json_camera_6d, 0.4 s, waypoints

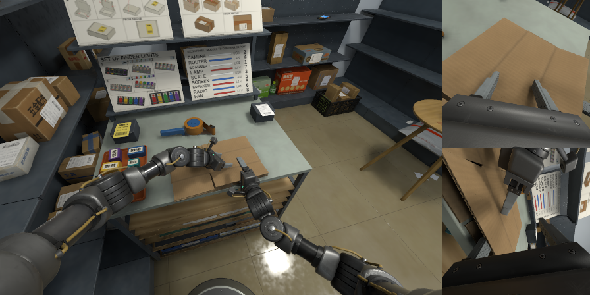R 82 94 779, -25 -53 81, -6 -83 -56, 91. L 16 61 860, 58 10 81, 64 56 -53, 70. Base. Head 0 47. Camera 697, 0 -68 -73
{"right": {"position": [0.082, 0.094, 0.779], "rotation": [-0.965, 0.191, -0.177, -0.062, -0.827, -0.558], "gripper": 0.091}, "left": {"position": [0.016, 0.061, 0.860], "rotation": [0.506, -0.821, -0.264, 0.637, 0.563, -0.526], "gripper": 0.070}, "base": [0.000, 0.000, 0.000], "head": [-0.002, 0.819]}

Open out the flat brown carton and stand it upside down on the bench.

{"right": {"position": [0.083, 0.094, 0.779], "rotation": [-0.963, 0.197, -0.183, -0.063, -0.827, -0.559], "gripper": 0.047}, "left": {"position": [-0.049, 0.034, 0.805], "rotation": [0.690, -0.717, -0.102, 0.552, 0.613, -0.565], "gripper": 0.066}, "base": [0.000, 0.000, 0.000], "head": [-0.002, 0.819]}
